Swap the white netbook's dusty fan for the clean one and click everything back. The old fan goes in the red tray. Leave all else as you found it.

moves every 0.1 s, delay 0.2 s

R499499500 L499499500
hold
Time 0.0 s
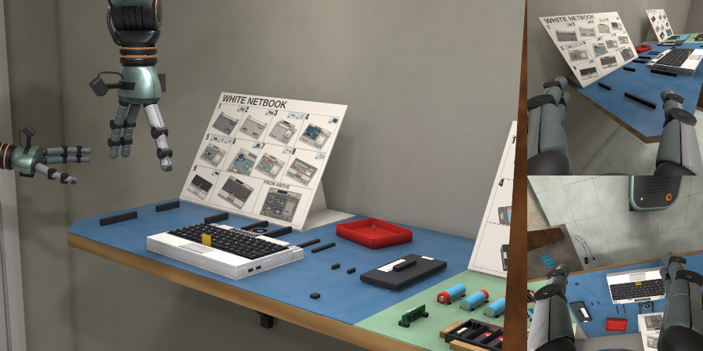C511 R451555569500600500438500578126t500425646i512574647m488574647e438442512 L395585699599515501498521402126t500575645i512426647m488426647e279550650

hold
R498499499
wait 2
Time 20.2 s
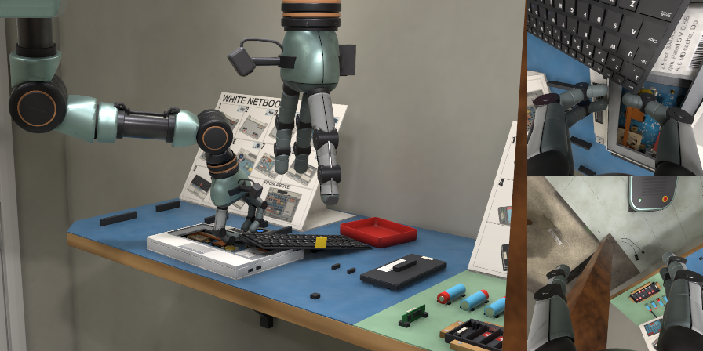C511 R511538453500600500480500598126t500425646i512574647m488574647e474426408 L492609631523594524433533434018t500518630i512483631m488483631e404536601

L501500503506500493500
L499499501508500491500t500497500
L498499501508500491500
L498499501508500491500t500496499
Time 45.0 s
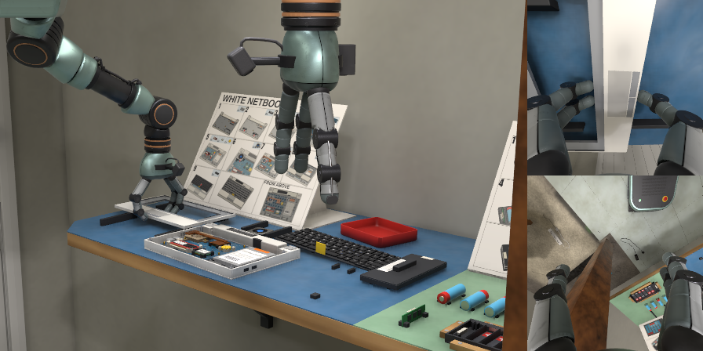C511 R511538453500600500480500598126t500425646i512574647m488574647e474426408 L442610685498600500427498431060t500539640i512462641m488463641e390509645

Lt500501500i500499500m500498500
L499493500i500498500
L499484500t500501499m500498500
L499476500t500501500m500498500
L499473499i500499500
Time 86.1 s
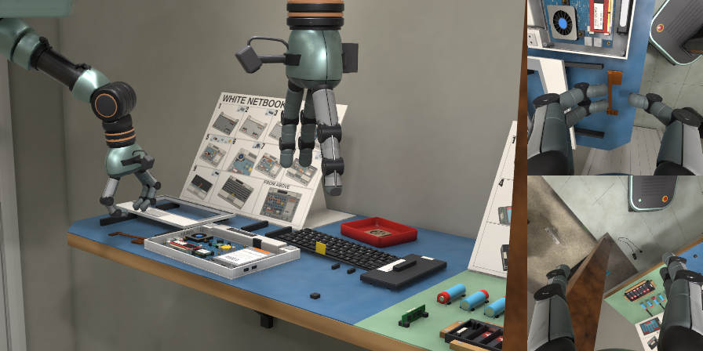C511 R513538462500600500480500598126t500425646i512574647m488574647e476426417 L435598644512599507431513428021t500522629i512484630m488484631e365494650

L497505510497500502500t500497498i500504499m500503498
L499505507497500501500t500499500i500501500m500501500
L499505506t500498500i500499500m500499500
L498506505499500500500
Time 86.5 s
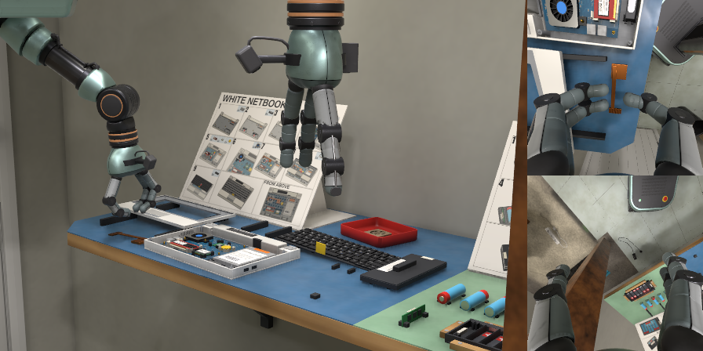C511 R513538462500600500480500598126t500425646i512574647m488574647e476426417 L435601648509600501432507427016t500518629i512486630m488485630e368492654

L498506503498500500500
L498507502
L499507501
L499507501
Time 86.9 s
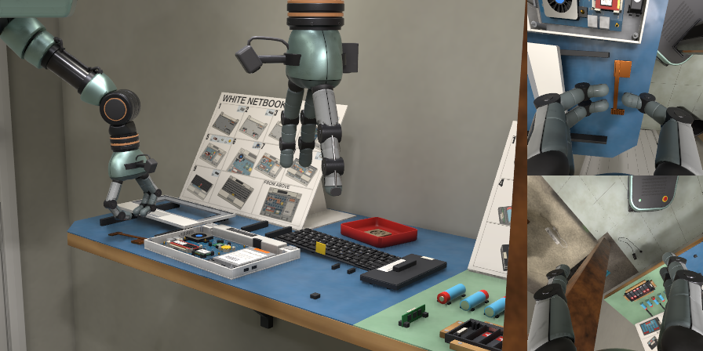C511 R513538462500600500480500598126t500425646i512574647m488574647e476426417 L434604650509600498432505427016t500517629i512484630m488484630e368495652

L499507500
L499506499
L499505499
hold
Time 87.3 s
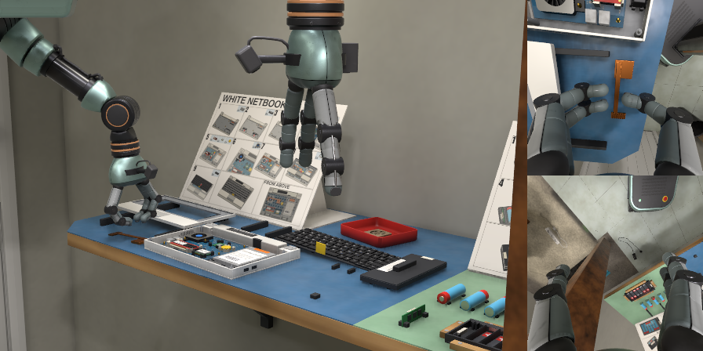C511 R513538462500600500480500598126t500425646i512574647m488574647e476426417 L434607651509600498432505427016t500517629i512484630m488484630e367499648

hold
hold
hold
hold
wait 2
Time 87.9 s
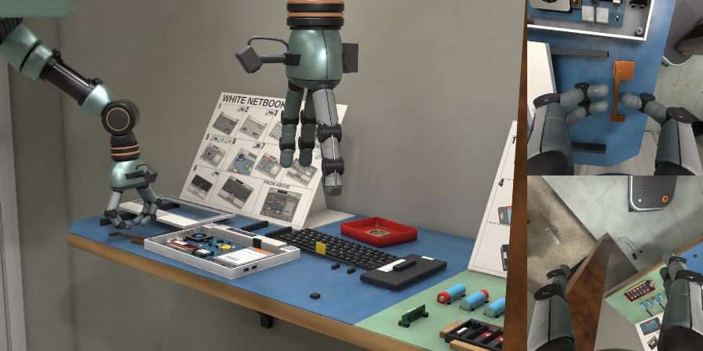C511 R513538462500600500480500598126t500425646i512574647m488574647e476426417 L434608651509600499432505427016t500517629i512484630m488484630e367500648

L499505501499500502500
L498511501
L499512500499500501500
L499510499
L500505499
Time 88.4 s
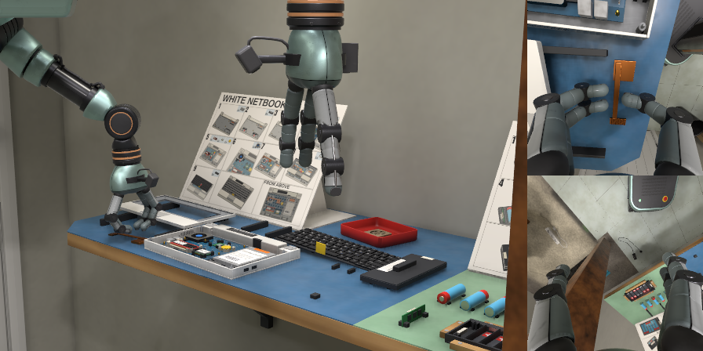C511 R513538462500600500480500598126t500425646i512574647m488574647e476426417 L434612651507600497432503427016t500517629i512484630m488484630e368504644

L499501500500500500500
hold
hold
Lt500496500i500504500m500504500
Lm500505500
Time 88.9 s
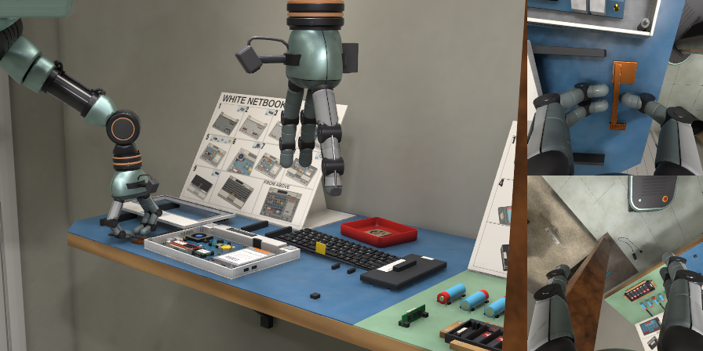C511 R513538462500600500480500598126t500425646i512574647m488574647e476426417 L434613651506600497432502427016t500517629i512484630m488484630e368506643

Lt500496500i500505500
Lt500497500i500505500m500505500
Lt500497500i500505500m500505500
Lt500497500i500505500m500505500
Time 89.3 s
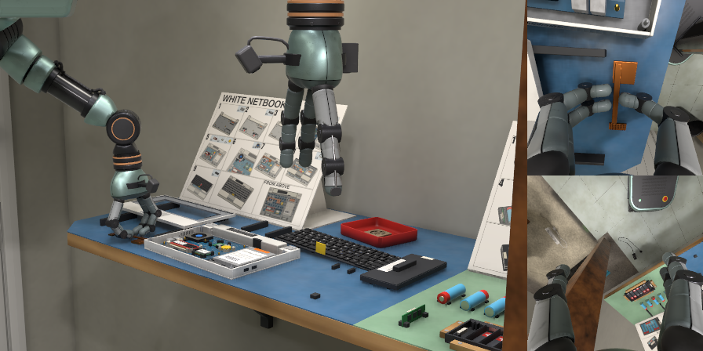C511 R513538462500600500480500598126t500425646i512574647m488574647e476426417 L434613651507600497432502427007t500513629i512489630m488489630e368506643

Lt500497500i500505500m500505500
Lt500501500i500499500m500501500
Lt500498499i500501499m500502499
Lt500497498i500502498m500502498
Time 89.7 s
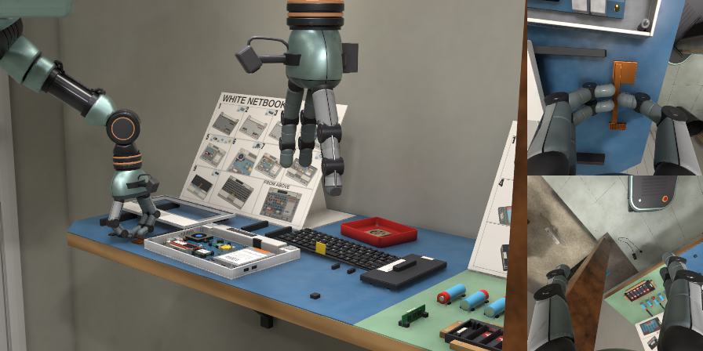C511 R513538462500600500480500598126t500425646i512574647m488574647e476426417 L434613651507600497431502427002t500511630i512492631m488492631e368506643

L499498499t500497498
L499486500t500496498i500503499m500503498
L501474500
L507471497502500498500
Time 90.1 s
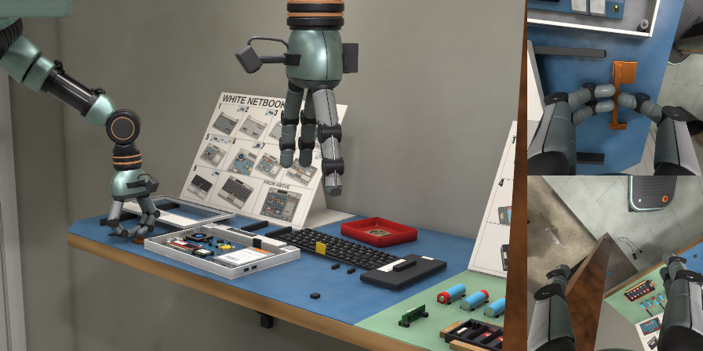C511 R513538462500600500480500598126t500425646i512574647m488574647e476426417 L434611651506600497432502427002t500511630i512492630m488492631e368504645

L515474494504501497500
L527481490507501494500
L537488487510501492500
L544493485509501494500
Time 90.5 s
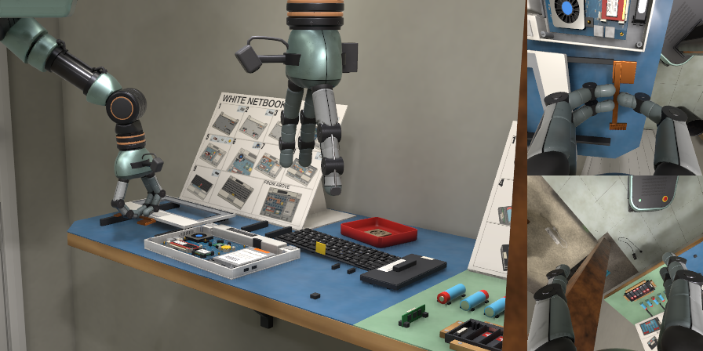C511 R513538462500600500480500598126t500425646i512574647m488574647e476426417 L441601649511599503431510428002t500511630i512492631m488492631e369498650

L546497486505502498500
L548500486500502504500
L547502488495501509500
L541506490493501510500
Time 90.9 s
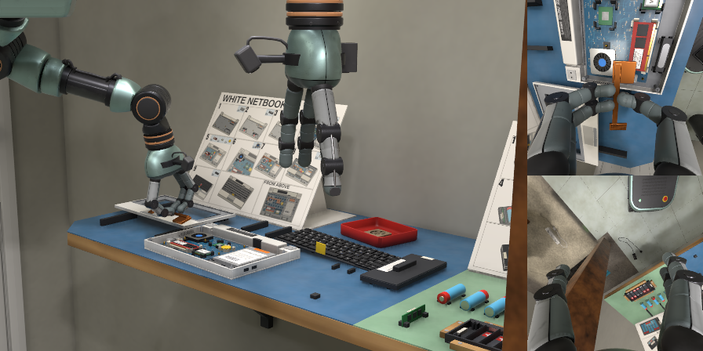C511 R513538462500600500480500598126t500425646i512574647m488574647e476426417 L462599643514598510430517431002t500511630i512492631m488492631e377520633

L533510491494501509500
L518514494496501506500
L506516497
L499510499
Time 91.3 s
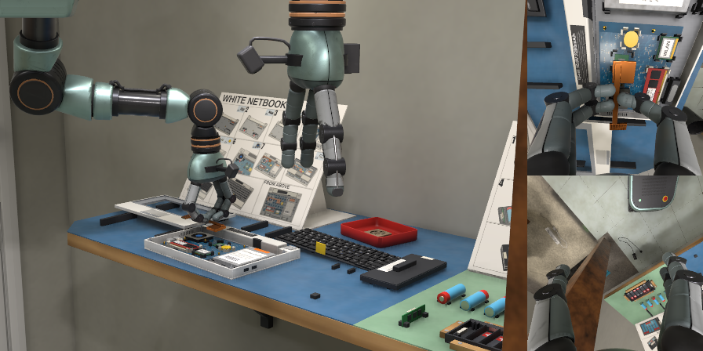C511 R514539462500600500480500598126t500425646i512574647m488574647e476426417 L476604639501600501428502431002t500511630i512492631m488492631e398531624

hold
hold
hold
L500500501
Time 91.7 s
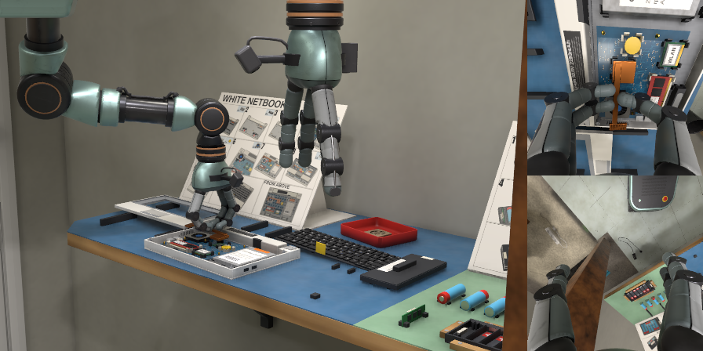C511 R513538462500600500480500598126t500425646i512574647m488574647e475426417 L476606639501600501428502431002t500511630i512492631m488492631e399532622

hold
hold
hold
hold
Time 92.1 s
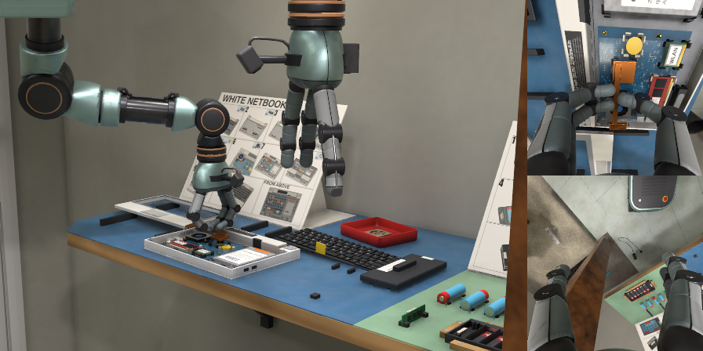C511 R513539462500600500480500598126t500425646i512574647m488574647e476426417 L476607639501600501428502431002t500511630i512492631m488492631e399532622

hold
L499500500502500497500
L499501500503500494500
L498502500504500493500
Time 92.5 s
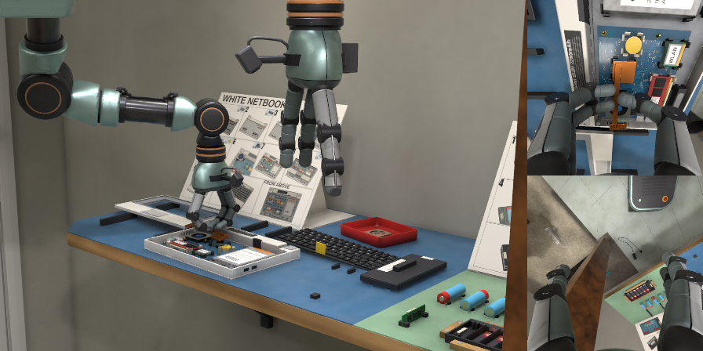C511 R513538462500600500480500598126t500425646i512574647m488574647e476426417 L476607639503600502428504431002t500511630i512492631m488492631e398532622

L497502500504501493500
L498501500504501493500
L498502500504500493500t500496497m500502500
L499504500503500495500
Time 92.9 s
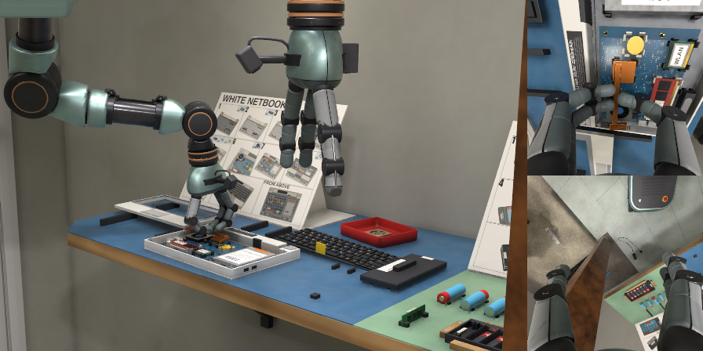C511 R513538462500600500480500598126t500425646i512574647m488574647e475426417 L476608639513599508428515432002t500511630i512492631m488492631e392531620

L499507500502500497500
hold
hold
hold
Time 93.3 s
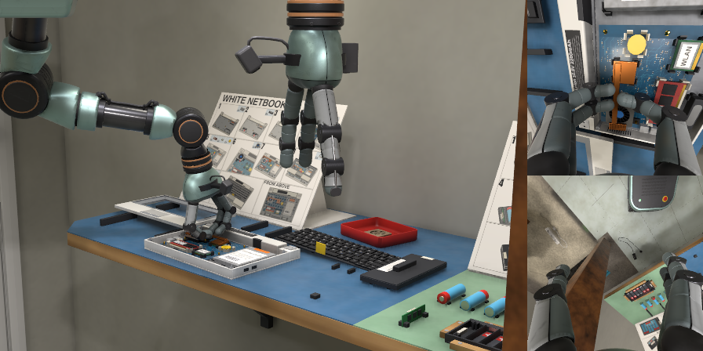C511 R513538462500600500480500598126t500425646i512574647m488574647e476426417 L476610639518598512429521433002t500511629i512492632m488492632e390531618

Lt500498499i500502499m500502499
Lt500500499i500500501m500501500
L499500500t500502500i500498500m500498500
Lt500503500i500497500m500497500
Lt500504501i500495500m500495500
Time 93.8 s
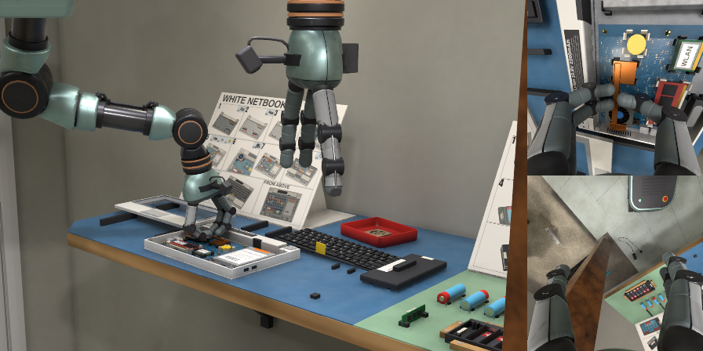C511 R513538462500600500480500598126t500425646i512574647m488574647e476426417 L476610639518598512429521433003t500511629i512491632m488492632e390531618

Lt500502500i500496499m500496499
hold
Li500499499
L499496501
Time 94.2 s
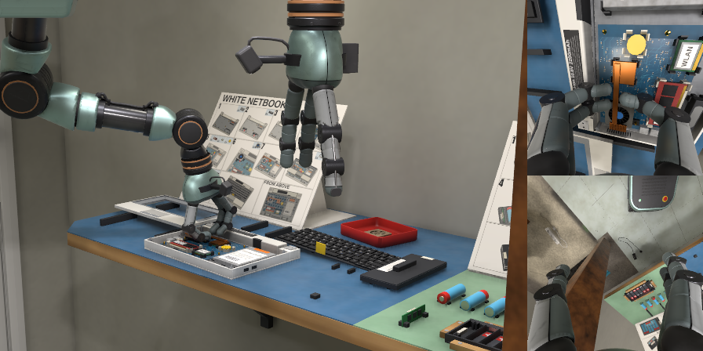C511 R513538462500600500480500598126t500425646i512574647m488574647e476426417 L476610639518598512429521433010t500514629i512487631m488487631e390531618

L499489501
L499488500
hold
L499498500
hold
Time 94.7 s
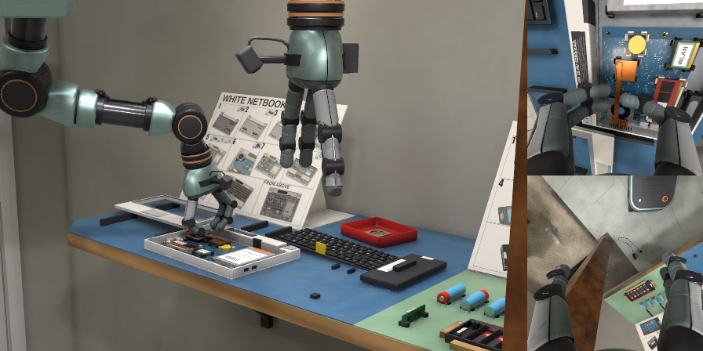C511 R513538462500600500480500598126t500425646i512574647m488574647e476426417 L476607639518598512429521433011t500514629i512487631m488487631e389530619

hold
L504500492499500502500t500495500i500505500m500505500
L509501483499499505500
L509504484500499505500t500495500i500505500m500505500
L506508489500500503500t500496500i500505500m500505500
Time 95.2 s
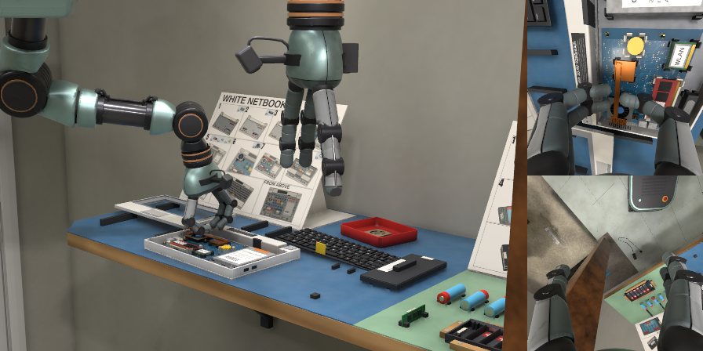C511 R513538462500600500480500598126t500425646i512574647m488574647e476426417 L477607637516598511429519432007t500512629i512489631m488489631e393533615

L502510494500500502500t500497500i500505500m500505500
L499509498t500497500
L498508501t500499499i500502499m500502499
L497511500t500493495i500506497m500506497
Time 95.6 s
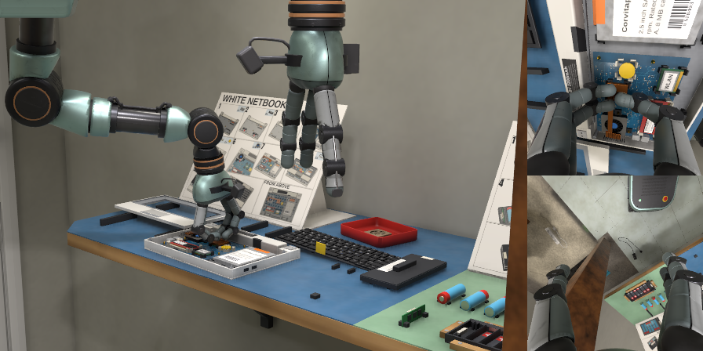C511 R513539462500600500480500598126t500425646i512574647m488574647e476426417 L480610633511599511428516432000t500508629i512495630m488495630e397535611

Lt500487490i500511494m500511494
L496509499t500483487i500514492m500514492
Lt500484488
Lt500486490i500510495m500510495
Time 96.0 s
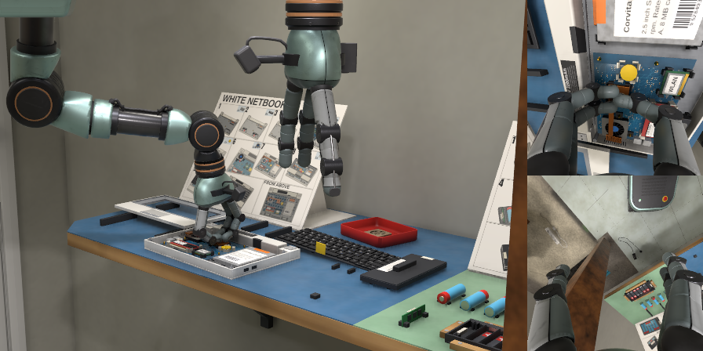C511 R513539461500600500480500598126t500425646i512574647m488574647e476426417 L480611633511599511428516432000t500504626i512499626m488499626e398535611

L498503502t500487491i500509496m500509496
L498490502t500496498i500499503m500499503
L497474503t500518509i500481509m500479511
L494465509502500498500t500529511i500466512m500466512
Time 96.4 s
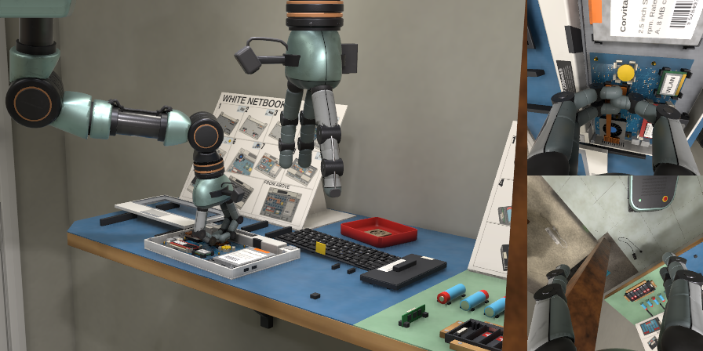C511 R513539462500600500480500598126t500425646i512574647m488574647e476426417 L479608633511599511428515432000t500504627i512498628m488498628e397535611

L486466516505500496500t500533511i500470510m500470510
L477472527508499494500t500524505i500475505m500476504
L471480537510499493500i500487502
L469486542510500493500
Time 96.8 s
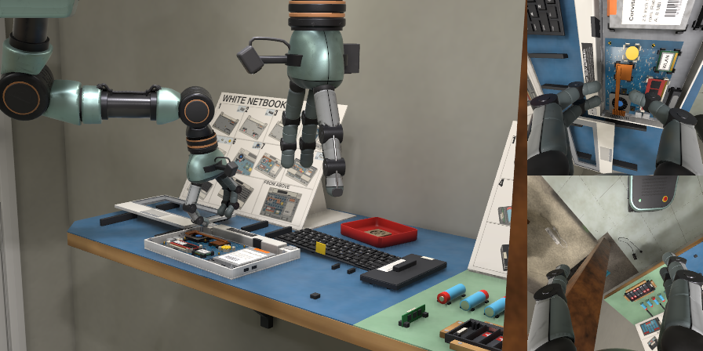C511 R513539462500600500480500598126t500425646i512574647m488574647e475426417 L474596640516597518430524433050t500535639i512468639m488468640e386529621

L470490542509500493500
L470494542504500497500
L472499540497500502500
L474504539492500507500
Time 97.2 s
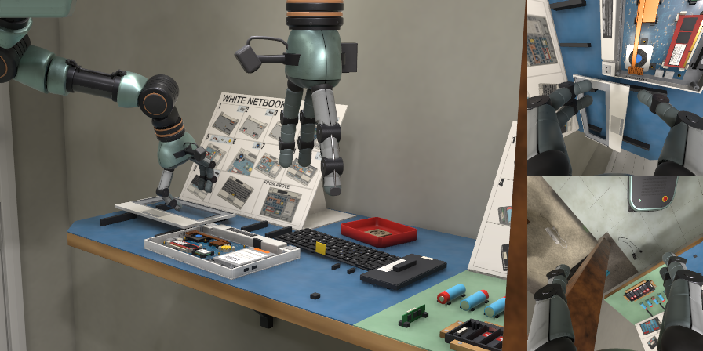C511 R513538462500600500480500598126t500425646i512574647m488574647e476426417 L461592658524593529432537436062t500540639i512461640m488461640e373510643

L476507536488500511500
L477508534487500512500
L477508534486500512500
L479509531487500511500
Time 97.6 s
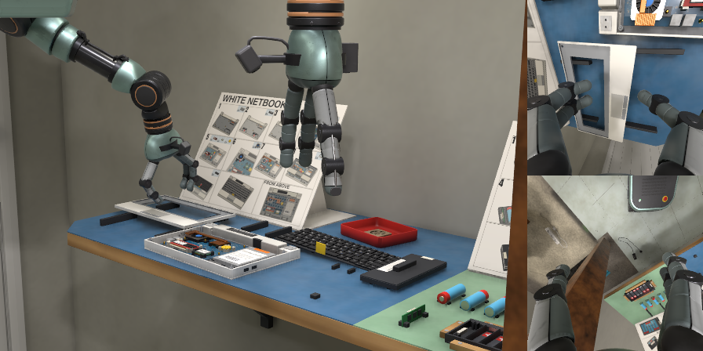C511 R513538462500600500480500598126t500425646i512574647m488574647e476426417 L450595673510598514429517432062t500540639i512461640m488461640e379491661

L483510526489500509500
L489516515493499505500
L494519506496500502500
L497512500499500501500
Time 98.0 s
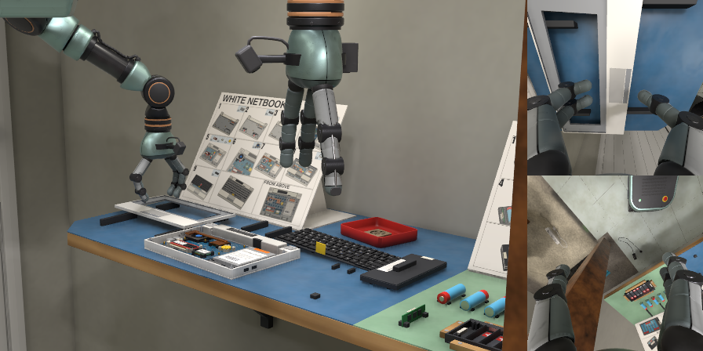C511 R513538462500600500480500598126t500425646i512574647m488574647e475426417 L443600684498600498428497431062t500540639i512461640m488461640e384497660

hold
hold
hold
L499500500
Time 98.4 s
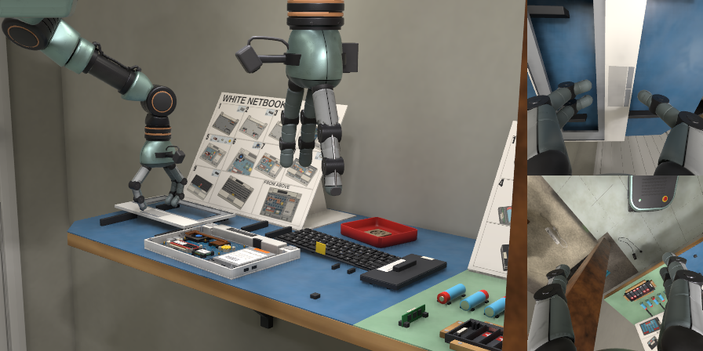C511 R513538462500600500480500598126t500425646i512574647m488574647e476426417 L442604684497600497428495431062t500540639i512461640m488461640e384501658

hold
hold
hold
hold
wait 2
